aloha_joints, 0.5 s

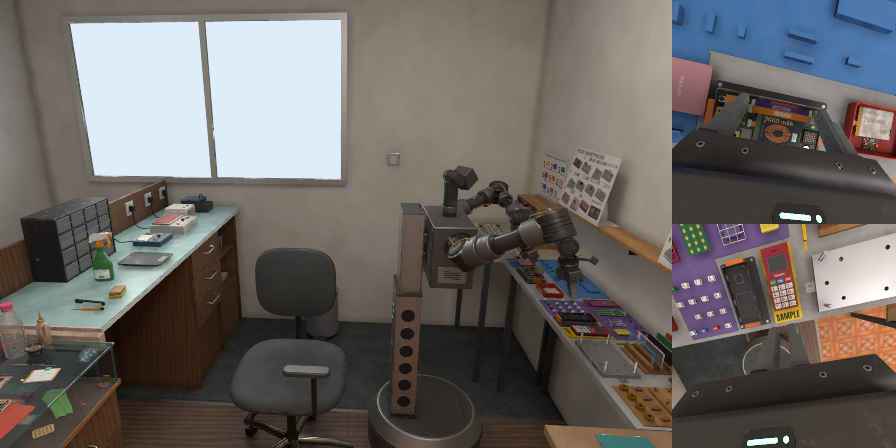R joints 135 43 -124 128 -67 10 -10, 476 -299 1014, 25 0 -97, 0 -100 -1, 13. L joints 109 35 -115 122 -66 -25 -7, 553 236 906, 50 -1 -86, -1 -100 0, 90. Torso joints 663. Base. Camera -318 -1877 1754, -7 96 -29, 100 7 0
[1.895, 0.614, -2.012, 2.136, -1.160, -0.434, -0.115, 0.82, 2.364, 0.753, -2.171, 2.226, -1.167, 0.179, -0.172, 0.12, 0.663, 0.000, 0.000, 0.000]

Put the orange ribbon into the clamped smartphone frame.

[1.877, 0.611, -2.018, 2.153, -1.162, -0.456, -0.096, 0.77, 2.364, 0.752, -2.171, 2.225, -1.167, 0.178, -0.172, 0.12, 0.663, 0.000, 0.000, 0.000]
